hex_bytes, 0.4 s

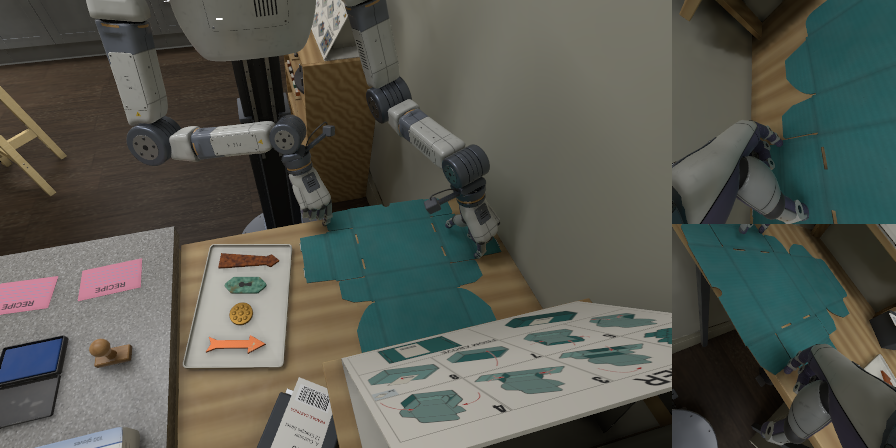R -42 725 571, -10 98 14, 60 17 -78, 49, tips 15 3 125, 15 90 125, 6 44 74, -10 40 66, -21 39 60. L 325 722 481, 1 97 26, -61 -20 76, 57, tips 15 2 124, 15 -96 125, 6 -44 74, -10 -40 66, -21 -39 59. Base. Camera 747, 1 81 59, 100 -2 0

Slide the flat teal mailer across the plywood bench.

82D7C08188008008007D58008008008008008008008008008008008008008008007E184E82D8008008006DE800800800800800800800800800800800800800800800800800800
